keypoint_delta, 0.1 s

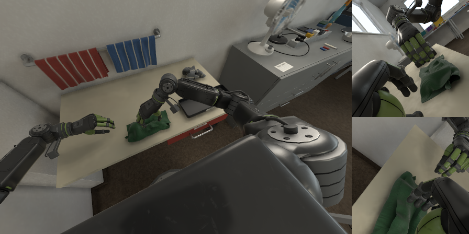R -118 504 291, -1 100 0, -91 -1 -42, 61, tips 15 9 124, 21 85 125, 4 85 125, -13 85 122, -27 87 109. L -325 516 262, 56 79 25, -72 61 -31, 31, tips 15 -24 124, 23 -70 126, 6 -70 125, -10 -40 66, -21 -39 60. Base. Head -26 57. Camera 1348, 0 84 54, 100 0 0

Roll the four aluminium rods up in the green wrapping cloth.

R496511496494501495502499499t500500500i500501500m500500500r500501500l500500500 L500500500497502499504497501t500500500i500500499m500500500r500500500l501500500 B500500500
